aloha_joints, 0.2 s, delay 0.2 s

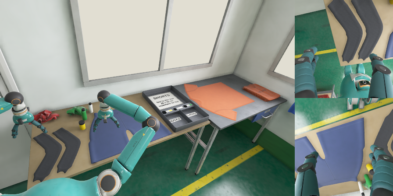R joints 154 83 -90 105 121 -102 -34, 458 -234 1004, 0 0 -100, 0 100 0, 126, tips 0 -75 146, 12 74 147, -12 74 147. L joints 154 74 -89 99 -59 102 -31, 476 186 1016, 0 0 -100, 0 -100 0, 126, tips 0 75 145, 12 -74 147, -12 -74 147. Torso joints 300. Base. Camera -291 -241 1727, 79 -26 -55, -26 -96 8
[2.686, 1.293, -1.551, 1.733, -1.021, 1.777, -0.533, 1.00, 0.000, 0.075, 0.145, 0.012, -0.074, 0.147, -0.012, -0.074, 0.147, 2.683, 1.452, -1.568, 1.840, 2.105, -1.787, -0.587, 1.00, 0.000, -0.075, 0.146, 0.012, 0.074, 0.147, -0.012, 0.074, 0.147, 0.300, 0.000, 0.000, 0.000]

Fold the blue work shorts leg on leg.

[2.685, 1.290, -1.552, 1.730, -1.022, 1.777, -0.534, 1.00, 0.000, 0.075, 0.145, 0.012, -0.074, 0.147, -0.012, -0.074, 0.147, 2.681, 1.451, -1.569, 1.838, 2.104, -1.787, -0.590, 1.00, 0.000, -0.075, 0.146, 0.012, 0.074, 0.147, -0.012, 0.074, 0.147, 0.300, 0.004, 0.000, -0.018]
